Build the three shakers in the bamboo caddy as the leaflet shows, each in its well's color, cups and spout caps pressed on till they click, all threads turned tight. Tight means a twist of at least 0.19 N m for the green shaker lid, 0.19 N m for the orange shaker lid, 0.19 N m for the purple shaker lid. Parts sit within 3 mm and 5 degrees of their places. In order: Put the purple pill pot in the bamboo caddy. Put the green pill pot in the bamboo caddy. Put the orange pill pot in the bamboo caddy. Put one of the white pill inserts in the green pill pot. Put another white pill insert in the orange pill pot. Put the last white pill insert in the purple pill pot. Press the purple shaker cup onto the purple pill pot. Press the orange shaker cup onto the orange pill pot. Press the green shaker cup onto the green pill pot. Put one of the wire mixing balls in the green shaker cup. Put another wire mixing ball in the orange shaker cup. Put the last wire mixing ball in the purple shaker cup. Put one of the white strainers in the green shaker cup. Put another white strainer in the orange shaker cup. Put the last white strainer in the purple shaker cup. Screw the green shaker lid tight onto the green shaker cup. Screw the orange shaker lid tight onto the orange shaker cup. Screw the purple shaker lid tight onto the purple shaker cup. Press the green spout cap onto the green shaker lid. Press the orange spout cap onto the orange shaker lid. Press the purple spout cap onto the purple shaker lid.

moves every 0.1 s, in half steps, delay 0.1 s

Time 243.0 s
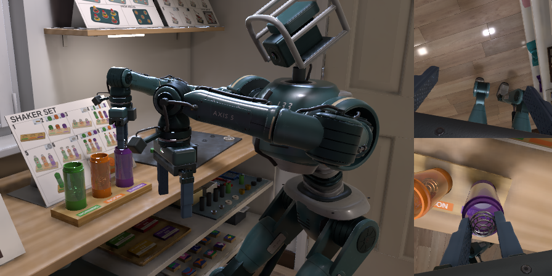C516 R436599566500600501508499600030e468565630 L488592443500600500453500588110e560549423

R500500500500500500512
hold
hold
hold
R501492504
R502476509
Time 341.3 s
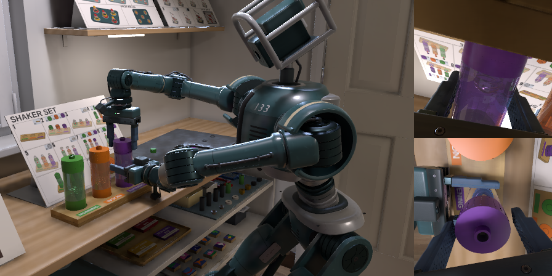C516 R436600567500600500403500525072e474561629 L430616568418499558442500418057e491582472

R498500499500394500500
R498500499500394500500
R500500500500394500500e500498500
R500500500500392500500
R500500500500392500500
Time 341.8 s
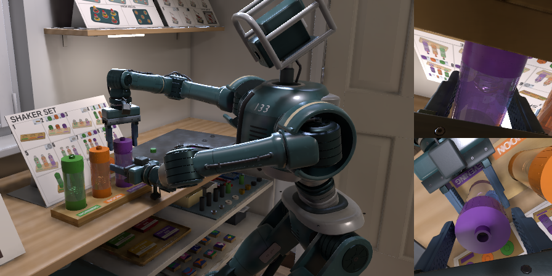C516 R436600567500600500432500427072e473561629 L430616568418499558442500418057e491582472

R500500500500394500500
R500500500500394500500
R501500498500394500500e499498498
R501500498500394500500
R500500500500400500460
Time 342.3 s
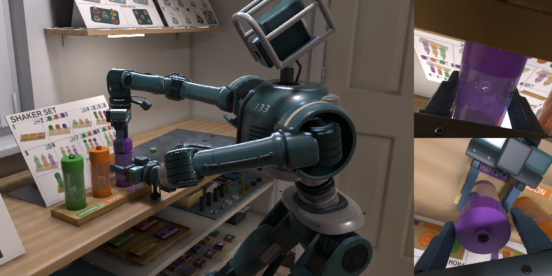C516 R436600566500600500523500403072e473562629 L430616568418499558442500418057e491582472

R500502500500436500460
R500502500500476500460
R500502500500496500460
R500502500500500500490
R500504500500500500490
R500506500500508500490
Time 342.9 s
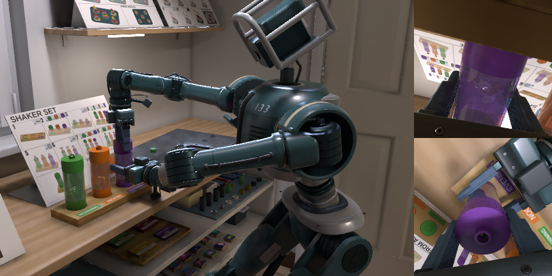C516 R436600566500600501550500413059e473563628 L430616568418499558442500418057e491582472

R500506500500546500500
R499506502500588500500e503494503
R499506502500610500500
R499506502500616500500
R499506502500616500500
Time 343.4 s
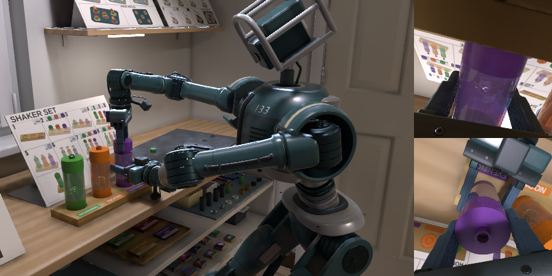C516 R436600566501600500480500402059e473562629 L430616569418499558442500418057e491582472

R499506502502616501500
R499506502502616501500e500494500
R499506502502614501500
R499504502502614501500
R499504502502614501500
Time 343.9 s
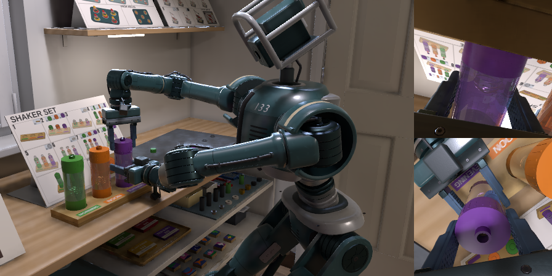C516 R436601566501600500405500468059e473562629 L430616569418499558442500418057e491582472

R499504502502614501500e503494503
R499504502502616501500
R499504502502616501500
R499504502502614501500
R502504501502616501500
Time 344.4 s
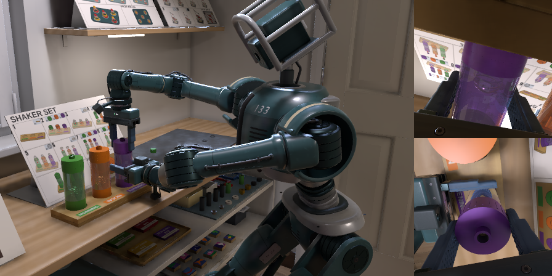C516 R436601566500600500424500565059e474561629 L430616569418499558442500418057e491582472

R502504501502614501500e500494500
R499502502502614501500
R499502502501616498500
R499502502501616498500
R500502500502614501500e500494500
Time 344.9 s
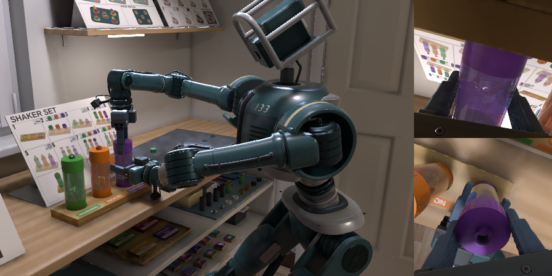C516 R436601566500600500518500598059e474561629 L430616569418500558442500418057e491582472

R500502500502612501500
R500502500500610500500
R500502500500596500500
R500502500501578498500e502490501
R500500500501562498500
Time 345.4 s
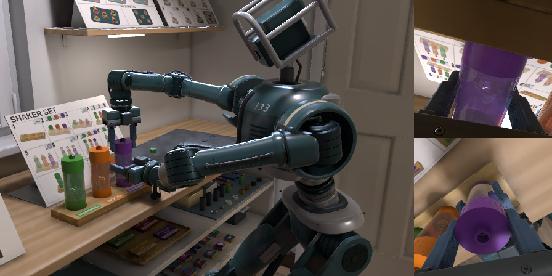C516 R436601566500600500588500547059e474559629 L430616569419500558442500419057e491582472

R500500500500552500500
R500500500500532500500
hold
hold
R500500500500506500513 L499500498500494500522
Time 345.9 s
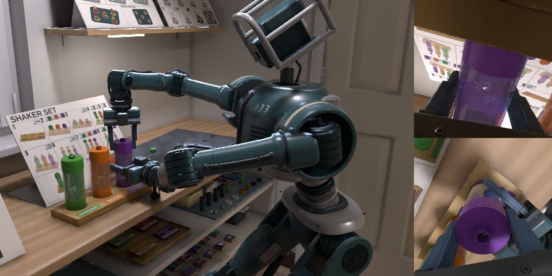C516 R436601566500600500596500527059e474559629 L430616569420500560440500420057e491582471

hold
hold
hold
hold
hold
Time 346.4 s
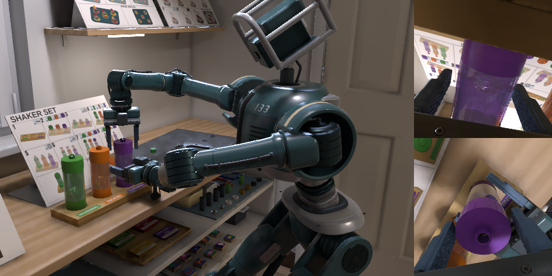C516 R436601566500600500597500525072e474559629 L430616568419500558442500419079e491582472

R500496500
R500480500
R499458502 L502500499
R501436519 L515500490
R503430540 L532500476
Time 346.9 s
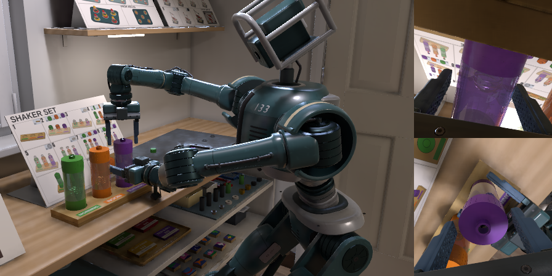C516 R436593568500600500597500525072e474556629 L431616568419500558442500419079e491582471

R507458572 L553500459
R510498598 L573500445
R514528608500498500500 L580502437e507494438
R512540607500498500467 L579504431499498502500e511498439
R513546605 L576506426e515502438
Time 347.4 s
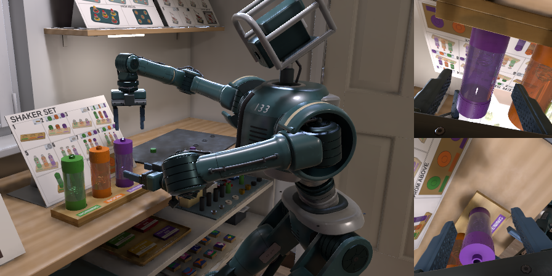C516 R439593592500600499597500526070e488560644 L450616553418500557443500418079e493581456

R511548603 L573510423500496500500e519508437
R513550603501498498500 L570512420e522506434
R513550605 L568514417502496501500
R513550605 L568512417e545532419
R511548605 L568512419502496501500e570556403
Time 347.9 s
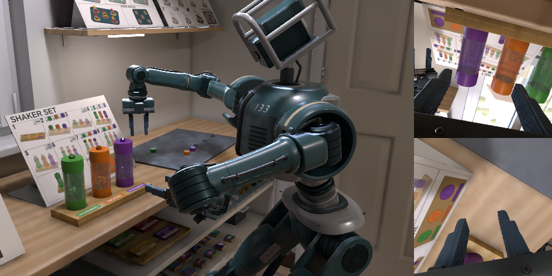C516 R442606620501600499596500526039e506565655 L469619532417500555445500417079e501584437

R511548603502498501500 L568512419500496500500e593564397
R511548603 L568512419499496502500e609558399
R513550603 L568512417e624544403
R513548603 L568512419502496501500e636530411
R513548603 L568512419502496501500e646514422
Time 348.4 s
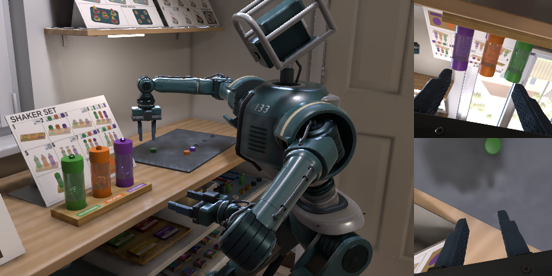C516 R445619647501600500596499527039e518567658 L488623511415500552448500415079e531597412

R512548601500498500500 L568512419e652492432
R510540577 L567514421499498502500e648474443
R505528551 L564512424500496500500e631460459
R502516523 L550510439e598460475
R500506506502500501500 L532506459
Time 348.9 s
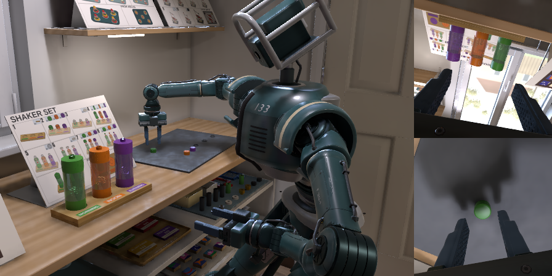C516 R446628665501600499596500528039e520567659 L505626491413500550450500413079e566591399

R500500500 L516504480
hold
hold
hold
hold
R500516500
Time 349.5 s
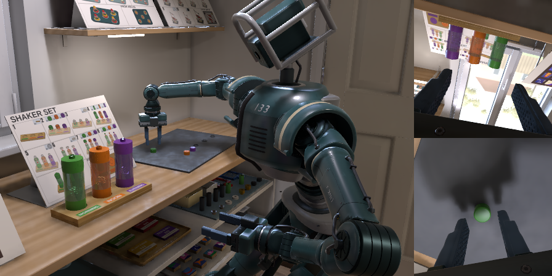C516 R447628665501600500596500528039e520567659 L507626489413500550450500413079e570588398

R498530499
R500534500
R500528500499500502461
R500518500
R500508500
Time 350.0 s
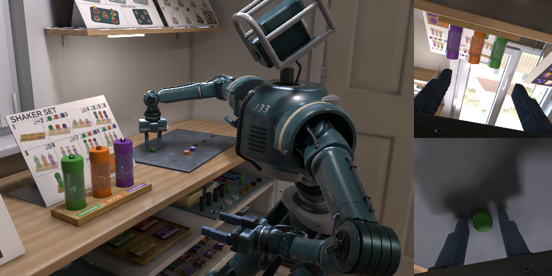C516 R446635665500600500596500528029e520567659 L507626489413500550450500413079e570588398

hold
hold
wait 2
R499482498
R496462491500498500500
R490446462501492498500
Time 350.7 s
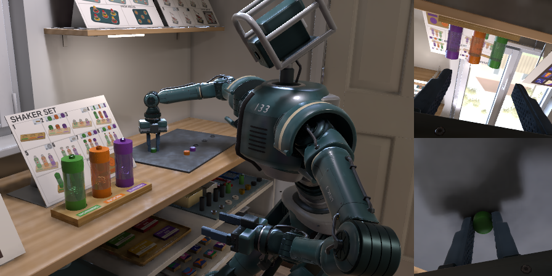C516 R446634664500600500596500528024e520567659 L507626489413500550450500413079e570588398

R482442431501486498500
R475444410500484500500
R473450403500482500500
R473454401501482498500
R471456401499482498500
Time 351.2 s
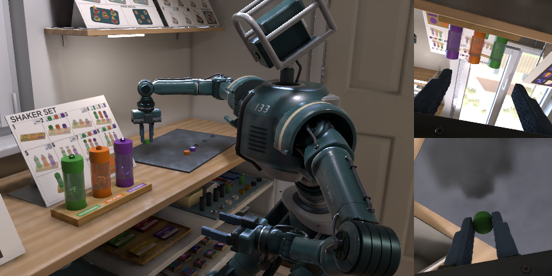C516 R441618644500600501591500541024e513566657 L507626489413500550450500413079e570588398

R471458401498480499500
R474458399498480499500
R474460399500482500500e441486473 Le500500500
R471462401500482500500
R471460401500480500500
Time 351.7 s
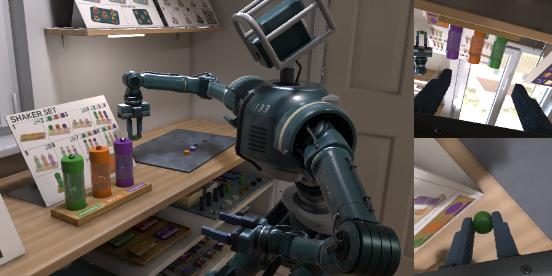C516 R434607618501600501583499556024e497563650 L507626489413500550450500413079e570588398

R474462399498480499500
R474462399498480499500
R472462399499480502500
R471462401499482502500
R472462399500482500500e441470434
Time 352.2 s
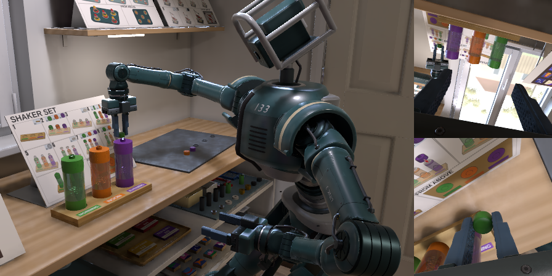C516 R427597591501600500571499570024e480559636 L507626489413500550450500413079e570588398

R472464399500480500500e442470426
R472466397500480500500
R472472397498480499500
R470476396499480502500
R470478396499480502500
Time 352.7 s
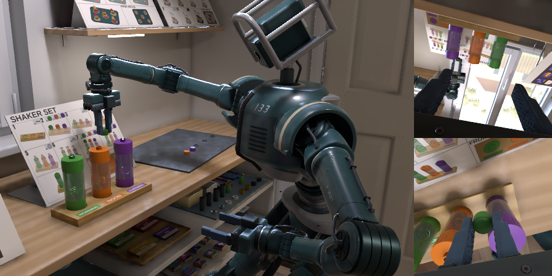C516 R420588564501600500557499582024e466553614 L507626489413500550450500413079e570588398

R471480395499480502500
R471484395499480502500e475476396
R471486395499480502500
R470492396499480502500
R471504403499480502500
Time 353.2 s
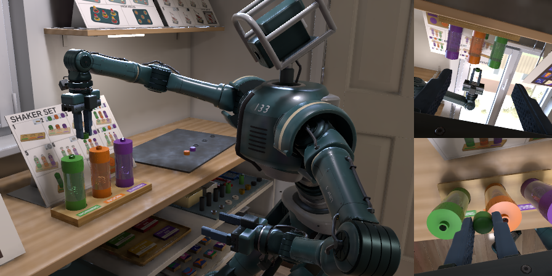C516 R412583536501600500541499591024e460548585 L507626489413500550450500413079e570588398

R481522435500488500500
R491534471500494500500
R497526497
L500500500
hold
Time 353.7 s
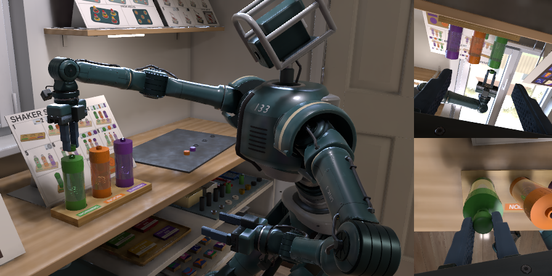C516 R409588524501600500533499594024e460550575 L507626489413500550450500413079e570588398

hold
R498504499
R498508499
R501512498
R502514501
R500514500
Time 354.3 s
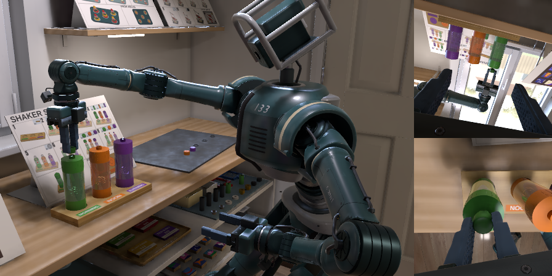C516 R409590524501600500534499594024e460551575 L507626489413500550450500413079e570588398

R500512500
R500512500
R500514500
R500514500500500500500
R500514500
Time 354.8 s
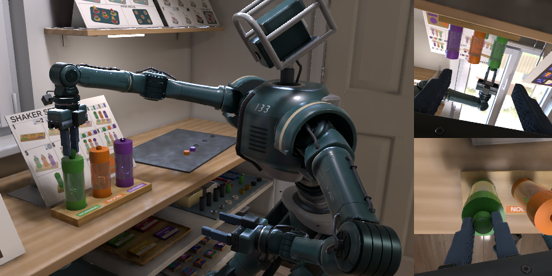C516 R409592524501600500534500594024e460552576 L507626489413500550450500413079e570588398

hold
hold
R500504500
R500486500
R500480500
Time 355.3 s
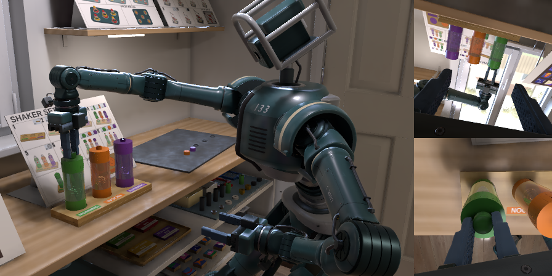C516 R409592524501600500534500594024e460553576 L507626489413500550450500413079e570588398

R500480500
R500488500
hold
hold
R500500500502500507500
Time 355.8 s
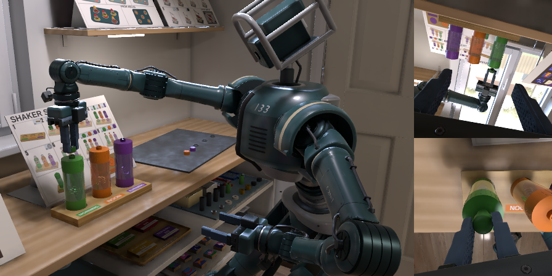C516 R409589524501600500534500594024e460551576 L507626489413500550450500413079e570588398

R500500500503500513500
hold
hold
R499500498502500501500
R501500498
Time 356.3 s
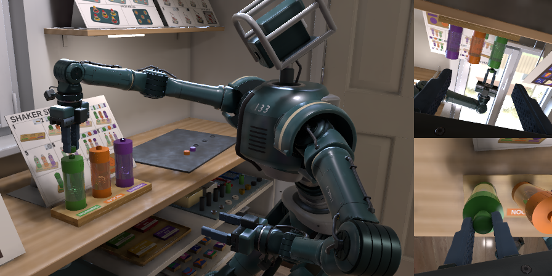C516 R409589524495600501534501594024e460551578 L507626489413500550450500413079e570588398

hold
hold
R500502500
R500506500
R500508500
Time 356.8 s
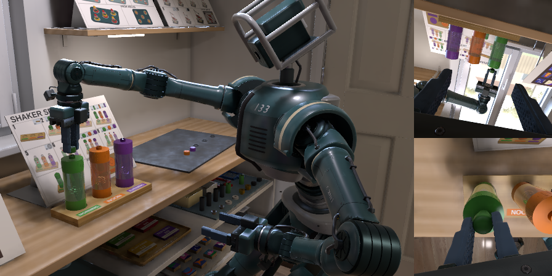C516 R409589524494600502534500594024e460551578 L507626489413500550450500413079e570588398

R500510500e501498504
R500510500
R500510500
R500512500
R500512500
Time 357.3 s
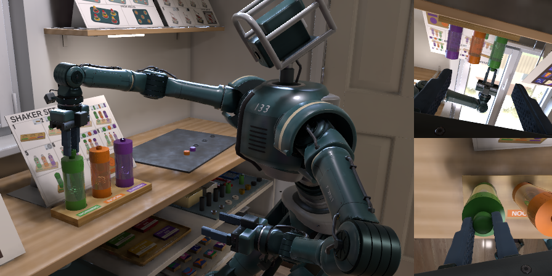C516 R409592524494600502534500594024e460551579 L507626489413500550450500413079e570588398

hold
hold
hold
R500508500
R500516500
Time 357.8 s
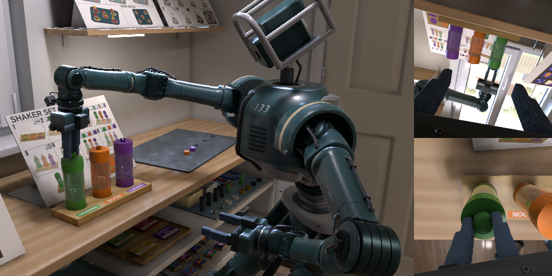C516 R409593524494600502534500594024e459552579 L507626489413500550450500413079e570588398

R500520500
R499524502
hold
hold
R500514500
R500504500
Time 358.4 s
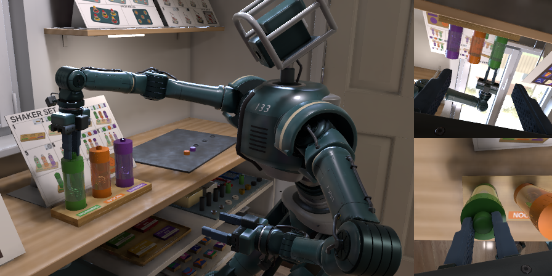C516 R409594524493600502534501594024e459553579 L508626489413499550450500413079e570588398

R499496502
R499492502
R500490500
hold
hold
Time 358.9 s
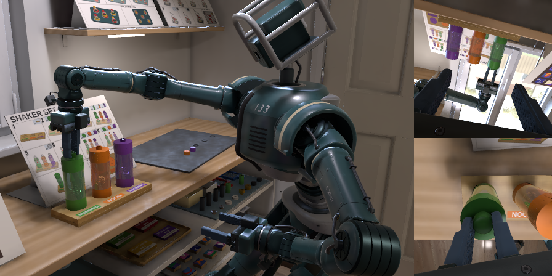C516 R409593524495600502534500594024e459552579 L507626489413500550450500413079e570588398

hold
hold
hold
R500498500
hold
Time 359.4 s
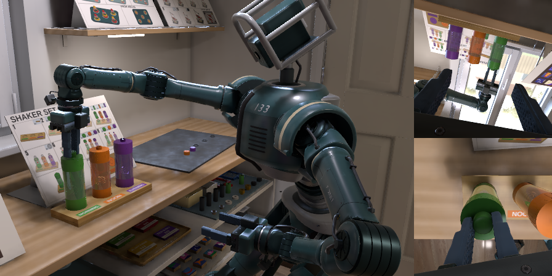C516 R409592524494600502534500594024e459552579 L507626489413500550450500413079e570588398

hold
R500504500
R500510500
hold
R500502500500500500511
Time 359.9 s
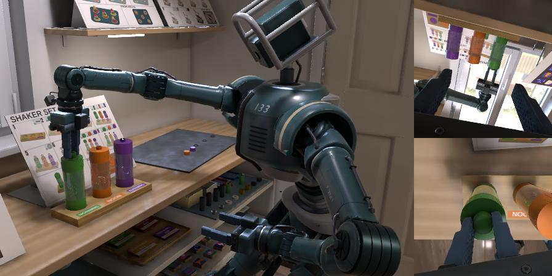C516 R409594524494600502534500594024e459553579 L507626489413500550450500413079e570588398

hold
hold
hold
R502496501
R502480501499500498500
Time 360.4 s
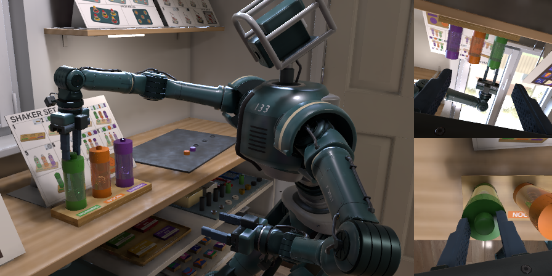C516 R409594524494600502534500594035e459553579 L507626489413500550450500413079e570588398

R506464508
R524462540499496496500
R543472578499490496500e505488595
R552484599499488496500e513494618
R557494601499488496500
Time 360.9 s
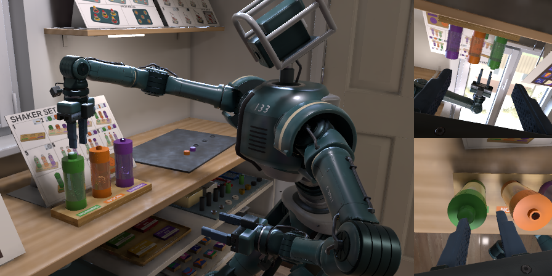C516 R415586535497600501529500596035e461550595 L507626489413500550450500413079e570588398

R558500599500486494500
R557500601500486494500
R555502600499488496500
R555502600499488498504
R557504603501486498500
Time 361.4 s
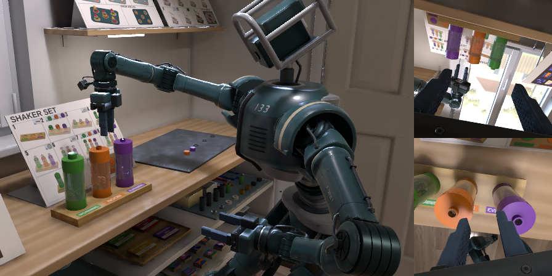C516 R430586561499600500518500598035e471554623 L507626489413500550450500413079e570588398

R555508602501486498500
R553516600501488498500
R554526598501488498500
R555534596501488498500
R553540593501488498500
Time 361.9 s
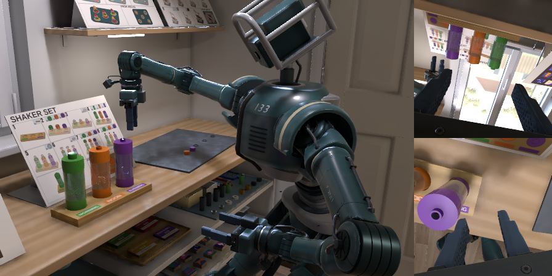C516 R444590587500600499506501600039e490560645 L507626489413500550450500413079e570588398

R550544590502488499500
R548546590502488501500
R550548590500488500500
R552548591501488498500
R550548590501488498500e601518524 Le500500500
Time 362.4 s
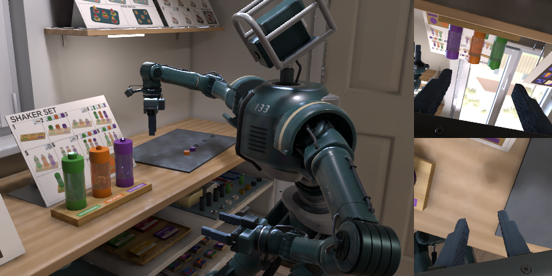C516 R456601609500600500496500600039e511565656 L507626489413500550450500413079e570588398

R548548590500488500500e602520515
R548548590500490500500e599516509
R550548589502490501500e593510501
R550546589502488501500e588508495
R550548590500488500500e579506491
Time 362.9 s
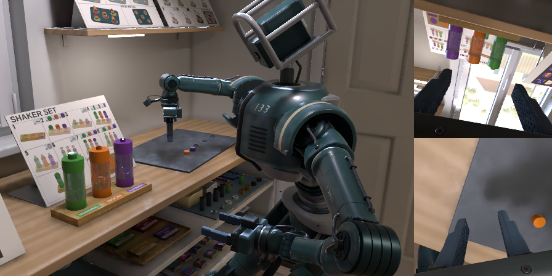C516 R470615636500600500485500599039e542570660 L507626489413500550450500413079e570588398

R548548590500488500500e570504488
R546546587502488499500e559508487
R537538568502492499500e540504490
R525528544500496500500
R513514520500498500500
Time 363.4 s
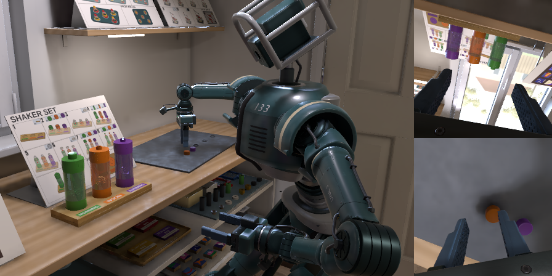C516 R481627657501600500476500597039e556571658 L507626489413500550450500413079e570589398

hold
hold
R498500499
hold
hold
hold
